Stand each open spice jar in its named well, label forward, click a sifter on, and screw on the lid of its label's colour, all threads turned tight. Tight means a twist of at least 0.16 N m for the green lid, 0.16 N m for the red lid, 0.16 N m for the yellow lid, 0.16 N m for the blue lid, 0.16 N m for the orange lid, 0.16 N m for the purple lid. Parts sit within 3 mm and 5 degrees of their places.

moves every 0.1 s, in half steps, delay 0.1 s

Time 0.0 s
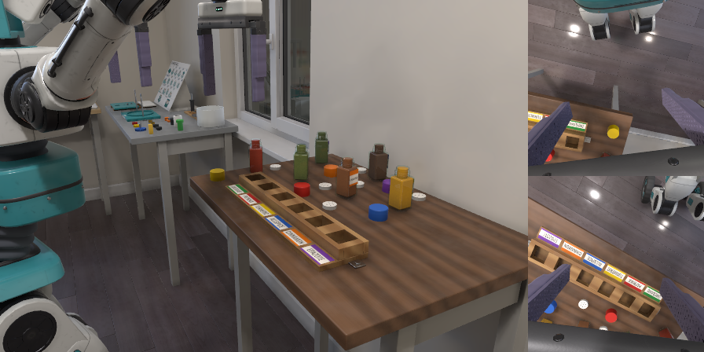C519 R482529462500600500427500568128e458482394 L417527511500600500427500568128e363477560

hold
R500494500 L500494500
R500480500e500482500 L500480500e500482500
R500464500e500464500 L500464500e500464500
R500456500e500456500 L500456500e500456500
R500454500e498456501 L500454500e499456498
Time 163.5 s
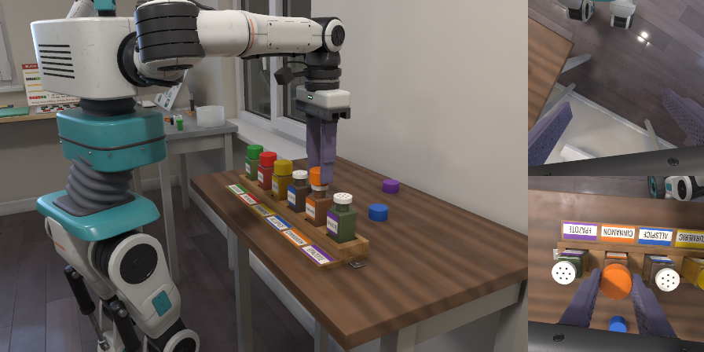C519 R525568450500600500464500593042e467498402 L422513589500600500410500543128e359469623

R500510500
hold
hold
hold
R500506500
R500514500
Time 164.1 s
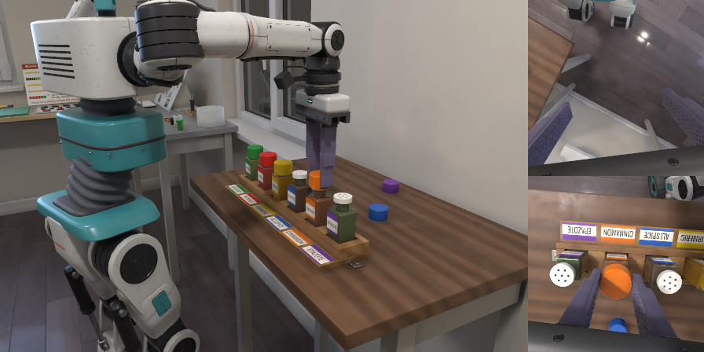C519 R525570449500600500464500593042e467498402 L422513589500600500410500543128e359469623

R500516500
R500514500500506500500
R500510500500530500500e499506498
R500506500500558500500
R500502500500584500500
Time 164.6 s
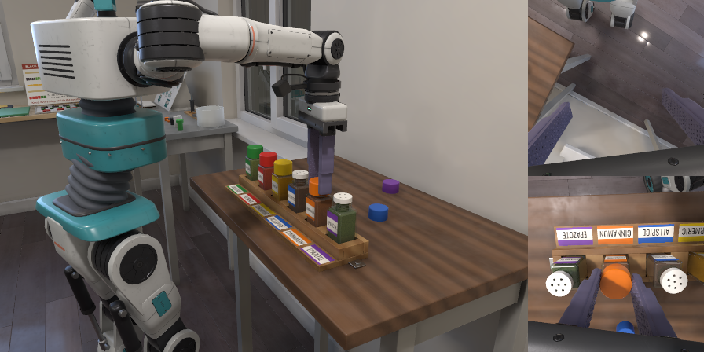C519 R525573449500600500479500598042e467499402 L422513589500600500410500543128e359469623

R500502500500604500500e497492499
R500502500500610500500
R500502500500612500500
R499502498500612500500e498494501
R499502498500612500500
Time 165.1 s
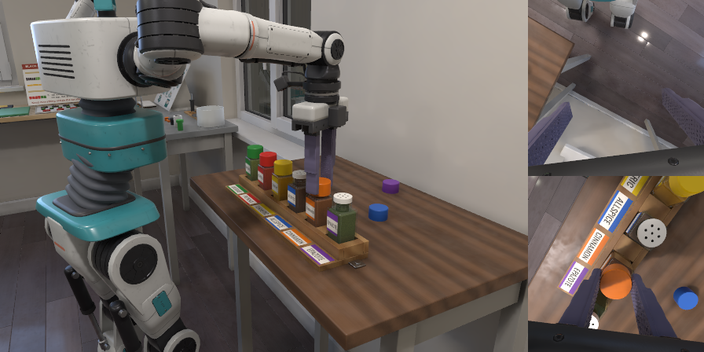C519 R525573450500600500571500570042e467496402 L422513589500600500410500543128e359469623

R499502498500612500500
R499502498500612500500e502494503
R499502498498612501500
R499502498498610501500
R499502498500610500500
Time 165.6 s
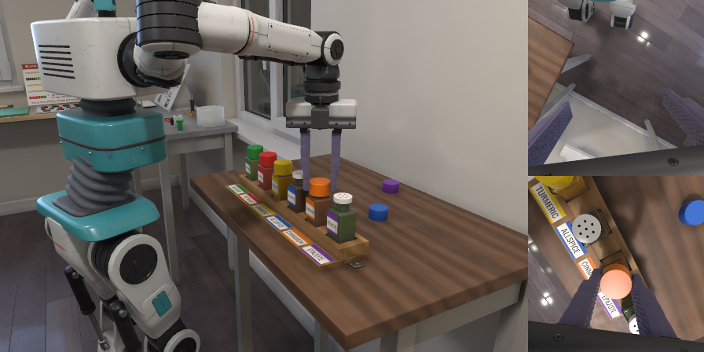C519 R525573450500600500596500472042e467494403 L422513589500600500410500543128e359469623

R499502498500612500500e498492501
R499502498498612501500
R499502498498612501500
R499502498498612501500e501490502
R499502498498612501500
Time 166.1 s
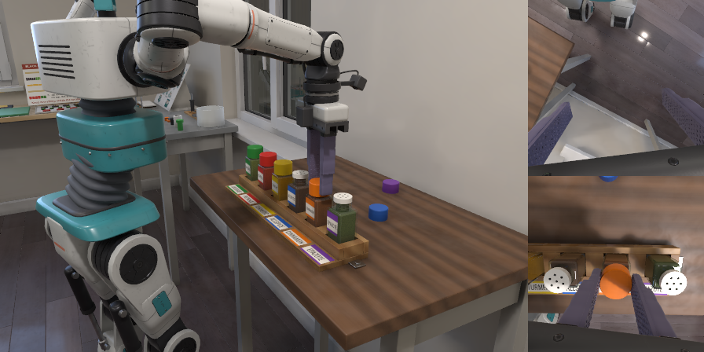C519 R525573450501600500521500402042e467490404 L422513589500600500410500543128e359469623

R497502499498612501500
R497502499500612500500
R497502499500610500500e503492505
R499502498499610503500
R499502498499612503500
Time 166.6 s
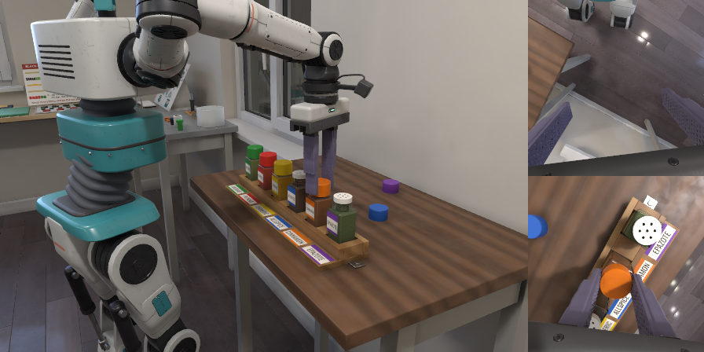C519 R525574450501600500425500434042e467487405 L422513589500600500410500543128e359469623

R497500499501612502500e502484506
R497500499500612500500
R500500500498608501500e504486507
R500500500499594503500
R500500500501574502510
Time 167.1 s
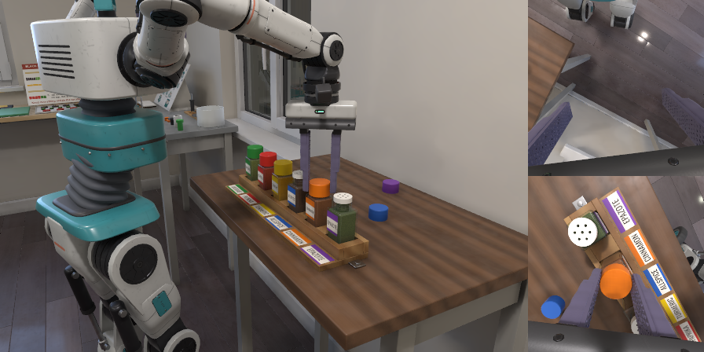C519 R525574449500600500405500532042e467483406 L422513589500600500410500543128e359469623

R499500498500542500507
hold
hold
hold
R501500502
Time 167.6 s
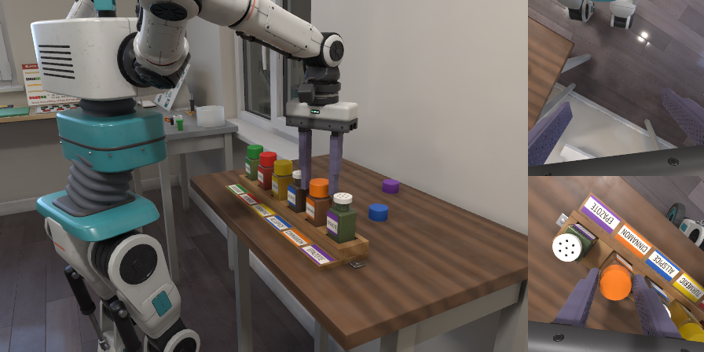C519 R524574449500600500417500556049e468481407 L422513589500600500410500543128e359469623

R501500502500494500500
R500500500500470500500
R500500500500440500500e497514492
R500500500500412500500
R500500500500394500500
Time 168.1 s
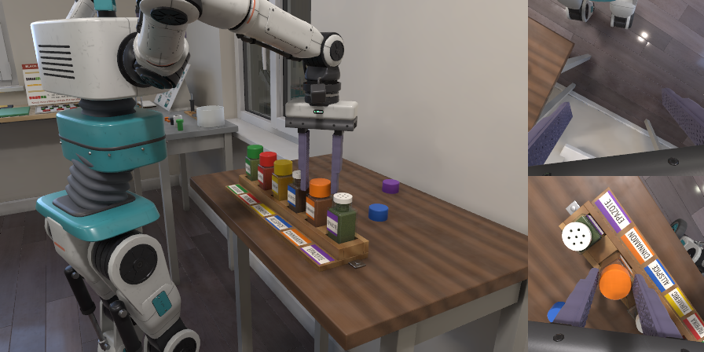C519 R525574449500600500403500526049e468482407 L422513589500600500410500543128e359469623

R500500500500388500500e500518493
R500500500500386500500
R500500500500386500500
R500500500500386500500e499516496
R500500500500386500500
